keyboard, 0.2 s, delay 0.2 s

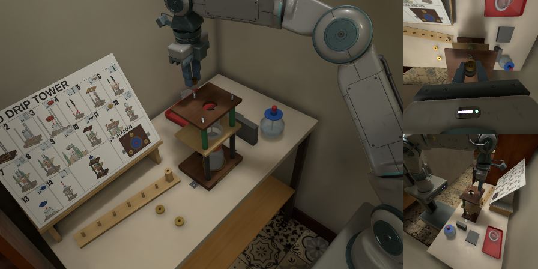R -61 512 732, 0 100 0, 58 0 81, 25. Camera 844, -5 70 71, 100 7 0

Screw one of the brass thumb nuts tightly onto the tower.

> d1 f8 x25
